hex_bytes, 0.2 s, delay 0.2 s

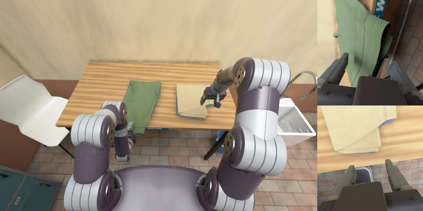R 285 617 488, 0 99 17, 100 1 -1, 67. L -178 815 416, 1 47 88, -4 88 -47, 94. Base. Camera 1608, 0 80 60, 100 0 0

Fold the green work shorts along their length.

8008008008008008004997FC7D18307FE7F37FB083800800800
